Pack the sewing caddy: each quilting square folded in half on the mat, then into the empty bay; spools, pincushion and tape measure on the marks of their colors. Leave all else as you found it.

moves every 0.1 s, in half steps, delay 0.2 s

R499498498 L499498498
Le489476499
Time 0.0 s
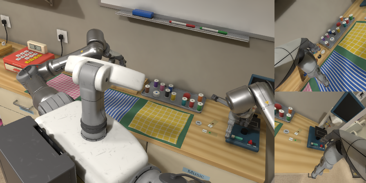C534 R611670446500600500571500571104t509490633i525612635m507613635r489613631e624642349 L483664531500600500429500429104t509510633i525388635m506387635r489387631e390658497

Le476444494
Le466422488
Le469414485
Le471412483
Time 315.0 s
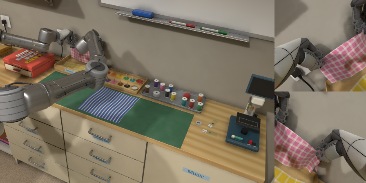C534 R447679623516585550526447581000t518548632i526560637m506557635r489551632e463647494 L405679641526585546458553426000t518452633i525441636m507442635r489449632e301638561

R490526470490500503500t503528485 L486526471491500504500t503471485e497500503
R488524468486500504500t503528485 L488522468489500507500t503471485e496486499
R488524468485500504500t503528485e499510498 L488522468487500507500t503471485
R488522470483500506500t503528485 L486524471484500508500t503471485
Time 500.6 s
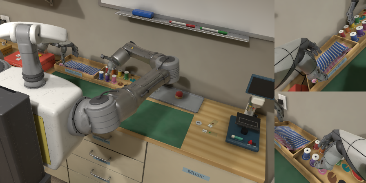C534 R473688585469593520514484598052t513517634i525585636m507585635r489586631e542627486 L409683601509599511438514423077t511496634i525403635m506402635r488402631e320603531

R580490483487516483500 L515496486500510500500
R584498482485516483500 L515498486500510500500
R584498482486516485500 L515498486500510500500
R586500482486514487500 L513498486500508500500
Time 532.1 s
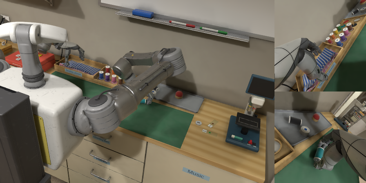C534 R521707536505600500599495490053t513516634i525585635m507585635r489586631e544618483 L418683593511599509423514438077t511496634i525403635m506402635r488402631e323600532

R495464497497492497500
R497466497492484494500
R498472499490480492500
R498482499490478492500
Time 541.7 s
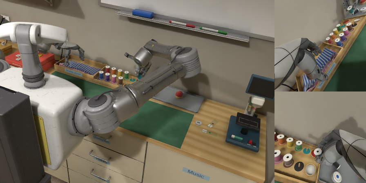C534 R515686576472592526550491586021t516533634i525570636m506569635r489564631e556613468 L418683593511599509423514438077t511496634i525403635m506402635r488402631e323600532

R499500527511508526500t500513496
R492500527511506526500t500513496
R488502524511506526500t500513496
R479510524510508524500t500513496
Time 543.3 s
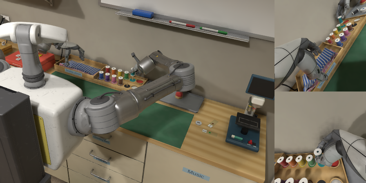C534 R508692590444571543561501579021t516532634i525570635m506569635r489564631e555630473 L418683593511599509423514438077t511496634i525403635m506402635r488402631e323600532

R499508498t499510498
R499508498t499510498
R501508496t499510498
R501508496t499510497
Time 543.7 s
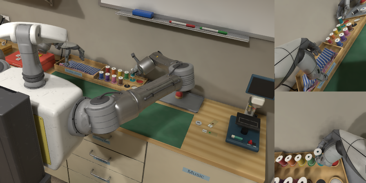C534 R508694590444572542561501579021t516532634i525570635m506569635r489564631e555630474 L418683593511599509423514438077t511496634i525403635m506402635r488402631e323600532

R501508496t499510497
R499508498t499510497
R499506498t499510497
R499508496t499510497
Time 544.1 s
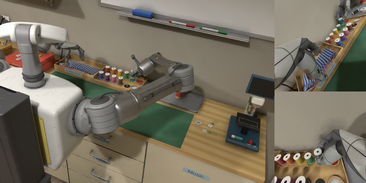C534 R508695590444572542561501579021t516532634i525570635m506569635r489564631e555632474 L418683593511599509423514438077t511496634i525403635m506402635r488402631e323600532

R499508496t499510497
R499508496t499510497
R499508496t499510497
R499510496t499510497i499495499
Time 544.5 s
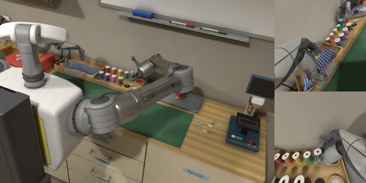C534 R508697590444572542561501579021t516532634i525570635m506569635r489564631e555633474 L418683593511599509423514438077t511496634i525403635m506402635r488402631e323600532

R499508496t499510497
R499506496t499510498
R499504498t499509498
Rt499509498
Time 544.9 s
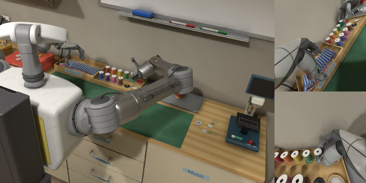C534 R508700590444572542561501579021t516533634i524571636m506570635r489564631e554634474 L418683593511599509423514438077t511496634i525403635m506402635r488402631e323600532

Rt499509497
Rt499509497
Rt499507498i500496499
Rt500502500i500498500m500499500
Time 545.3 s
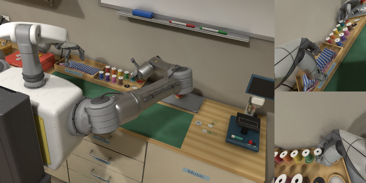C534 R508700590444572542561501579021t516532634i524571636m506570635r489564631e554635475 L418683593511599509423514438077t511496634i525403635m506402635r488402631e323600532

Rt500500501i500501500m500501500
Rt500499500r500501500
Ri500501500m500501500r500502500
Rt500499500i500501500m500501500
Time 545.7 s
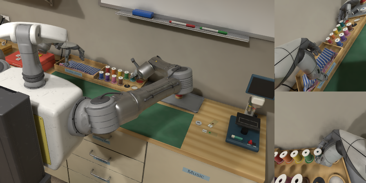C534 R508700590444572542561501579024t515531635i525572636m506571636r489565631e554634475 L418683593511599509423514438077t511496634i525403635m506402635r488402631e323600532

Rt500497500i500503500m500503500r500504500
Rt499495500i500505500m500505500r500508500
R499498496i500504500r500510500
Ri500502500
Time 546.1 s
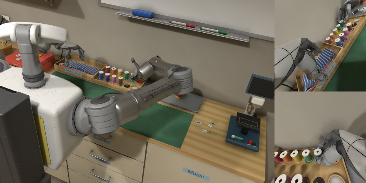C534 R508700590444572542561501579028t515529634i525574636m506573636r489568631e554634475 L418683593511599509423514438077t511496634i525403635m506402635r488402631e323600532

hold
hold
hold
hold
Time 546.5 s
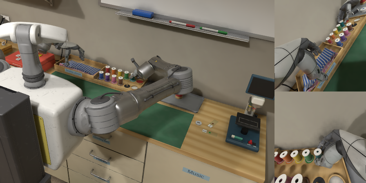C534 R508700590444572542561501579034t514526634i525577636m506576636r489577631e554634475 L418683593511599509423514438077t511496634i525403635m506402635r488402631e323600532

hold
hold
R499498496
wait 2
R500482494
R504466493e501476498
R512450484499500498500
R520444474497502495500
R524452471491504488500
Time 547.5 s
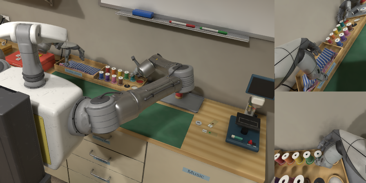C534 R510693588446573542562501579034t514526634i525577636m506576636r489577631e556630473 L418683593511599509423514438077t511496634i525403635m506402635r488402631e323600532

R522470474485508483500
R517482479482508480500
R514488482480508478500
R512490484480510478500
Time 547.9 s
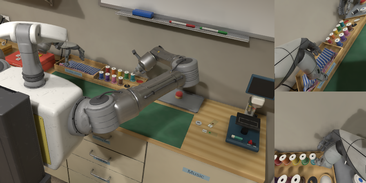C534 R514687584455581537565501576034t514526634i525577636m506576636r489577631e556620470 L418683593511599509423514438077t511496634i525403635m506402635r488402631e323600532

R512492484482510478500
R512492484482508478500
R511494487480508478500
R513496486481510476500
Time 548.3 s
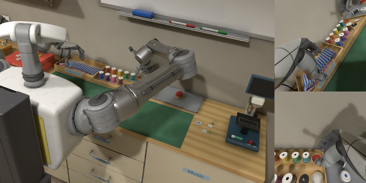C534 R518686580471591528570500571034t514526634i525577636m506576636r489577631e552613473 L418683593511599509423514438077t511496634i525403635m506402635r488402631e323600532

R515496486481510476500
R517498485482510478500
R519498485482510478500
R521502484480510478500
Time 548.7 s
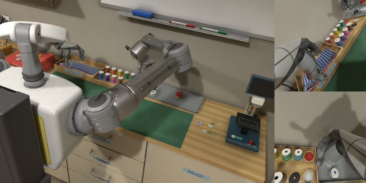C534 R522686577488598517575498566034t514526634i525577636m506576636r489577631e547608478 L418683593511599509423514438077t511496634i525403635m506402635r488402631e323600532

R526502487482510478500
R526506487482508478500
R526508489482508478500
R527508491482510478500
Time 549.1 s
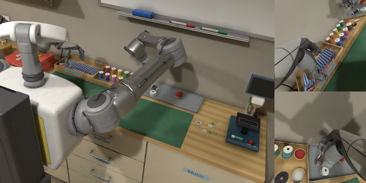C534 R527687574504600504579494561034t514526634i525577636m506576636r489577631e541606482 L418683593511599509423514438077t511496634i525403635m506402635r488402631e323600532

R525508492482510478500
R525512493482508478500
R524514496482508478500
R518514497482510478500
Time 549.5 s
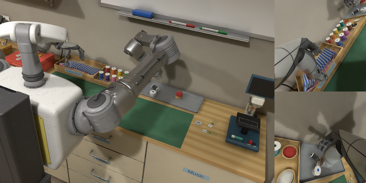C534 R534689573520597490582489557034t514526634i525577636m506576636r489577631e534608488 L418683593511599509423514438077t511496634i525403635m506402635r488402631e323600532

R514514498482510478500
R510516499482508478500
R509518502484508477500
R509524502486508479500
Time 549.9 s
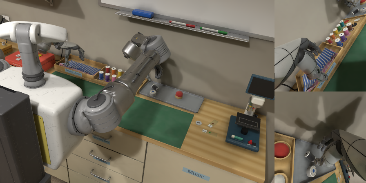C534 R538692572534591474583484553034t514526634i525577636m506576636r489577631e525613495 L418683593511599509423514438077t511496634i525403635m506402635r488402631e323600532

R507532502487506483500
R504538501491504490500
R502534499
R501520498
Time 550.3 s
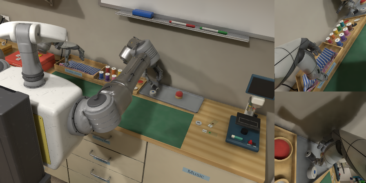C534 R539699573542583464584479550034t514526634i525577636m506576636r489577631e515622501 L418683593511599509423514438077t511496634i525403635m506402635r488402631e323600532

hold
hold
hold
hold
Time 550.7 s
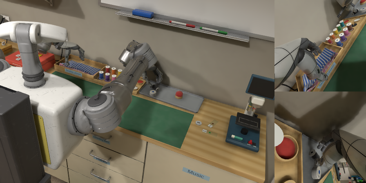C534 R539701573543583464584479550034t514526634i525577636m506576636r489577631e515624502 L418683593511599509423514438077t511496634i525403635m506402635r488402631e323600532

hold
hold
R503498497
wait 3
R501500496t500498500i500501500m500502500r500501500
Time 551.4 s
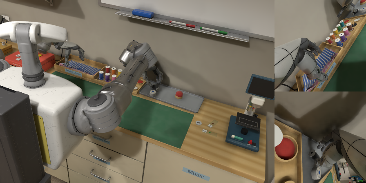C534 R540701573543583464584479550034t514525634i525577636m506576636r489577631e515624501 L418683593511599509423514438077t511496634i525403635m506402635r488402631e323600532

R499504496500498500500
R499508496500496500500
R499510496500496500500r500501500
R501508496
R501508496502498499500
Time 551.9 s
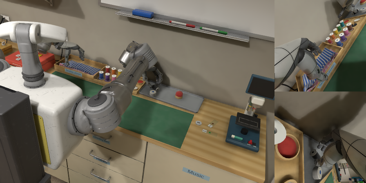C534 R539703573544583465583479552038t514524634i525577636m506578636r489578631e515625501 L418683593511599509423514438077t511496634i525403635m506402635r488402631e323600532

R499508498
R501508498
R501508498
R501508496
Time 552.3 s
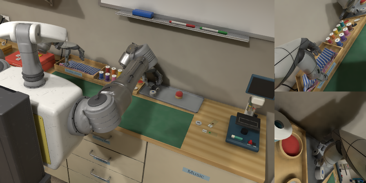C534 R540706573544583466582478553038t514524634i525577636m506578636r489578631e515626502 L418683593511599509423514438077t511496634i525403635m506402635r488402631e323600532

R499506496
hold
hold
hold
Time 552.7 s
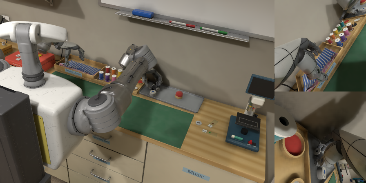C534 R539707573544583466582478553037t514524634i525577636m506578636r489578631e515627502 L418683593511599509423514438077t511496634i525403635m506402635r488402631e323600532

Rt501503500i500495500m500496500r500497500
Rt501507500i500492500m500492500r500494500
R501500498500500500500t502510500i500494499m500489499r500491500
R501500498t501504500i500494499m500494499r500496500
Rt500499500i500498500m500499500r500495500
Rt500505498i500496499m500499499r500494500
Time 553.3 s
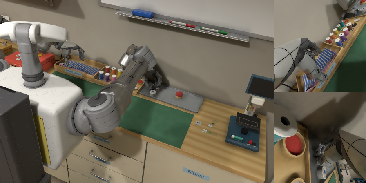C534 R539707573544583466582478553024t515530634i525571635m506570636r489571631e515627502 L418683593511599509423514438077t511496634i525403635m506402635r488402631e323600532

Rt501511497i499494498m500497498
Rt501514496i499492498m500496498
Rt501511498i499494499
Rt500508498i500495499m500497499
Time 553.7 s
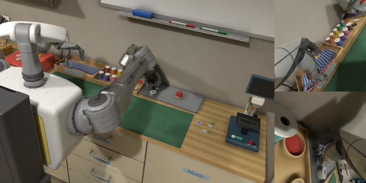C534 R539707573544583466582478553023t515530634i525569635m506570635r489565631e515627502 L418683593511599509423514438077t511496634i525403635m506402635r488402631e323600532

Rt500508498
Rt500508498
Rt500508498
R501490496t500508498
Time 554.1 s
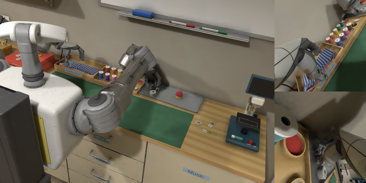C534 R539707573544583466582478553023t515531634i525569635m506570635r489565631e515627502 L418683593511599509423514438077t511496634i525403635m506402635r488402631e323600532

R500476494t500508498
R498456492t500508498
R498436494t500508498
R496434493503498505500t500508498
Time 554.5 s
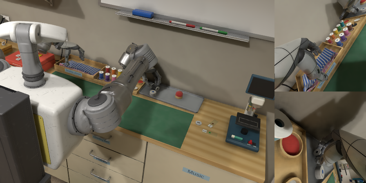C534 R539702572544583466582478553023t515531634i525569635m506570635r489565631e516623501 L418683593511599509423514438077t511496634i525403635m506402635r488402631e323600532

R489444488508494514500t500508498
R486458487512490522500t500509498
R484472488514490523500t500510497i499494498
R484482488514490523500t501512497i499493498m500496499
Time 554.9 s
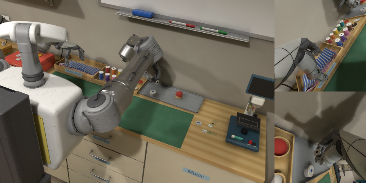C534 R536690571537589474581483556023t515531634i525569635m506570635r489565631e523612496 L418683593511599509423514438077t511496634i525403635m506402635r488402631e323600532

R483484490514490523500t501513497
R485486491514490523500t501513497i499492498m500495499r500499500
R485488489514490523500t501513497
R485490489514490523500t501512497
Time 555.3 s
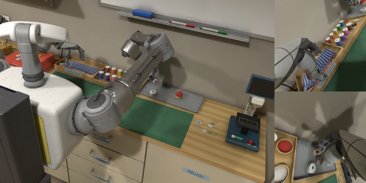C534 R532688570525596485579489560022t515531634i525569635m507570635r489565631e533606488 L418683593511599509423514438077t511496634i525403635m506402635r488402631e323600532

R485492489514490523500t501512497
R485494489514490523500t501512497
R485494491514490523500t500511497
R485494491514490523500t501512497e535504468
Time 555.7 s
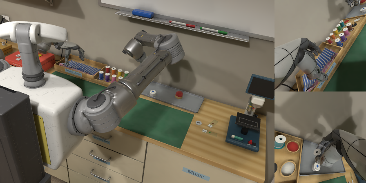C534 R528686569510599497575495566022t515531634i525569635m507570636r489564631e541604481 L418683593511599509423514438077t511496634i525403635m506402635r488402631e323600532

R485496491515488525500t501512497e535504466
R487498491514488523500t501512497e537512466
R487498491514490523500t501512497
R485500491516490523500t501512497
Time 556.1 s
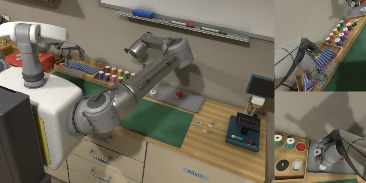C534 R523686568491599508569500572022t515531634i525569635m507570636r489564631e549605473 L418683593511599509423514438077t511496634i525403635m506402635r488402631e323600532

R483500490516490523500t501512497
R483500490514490523500t501512497
R483500490514488523500t501512497
R483500492514488523500t501512497
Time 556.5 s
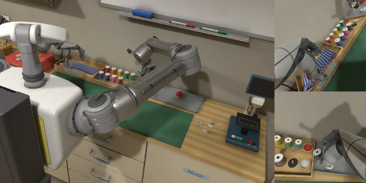C534 R519686567473595518563503577022t515531634i525569635m507570636r489564631e556608467 L418683593511599509423514438077t511496634i525403635m506402635r488402631e323600532

R483502492515490525500t501512497
R483504492515490525500t501512497
R483502492516488523500t501512497
R482502494516488523500t501512497
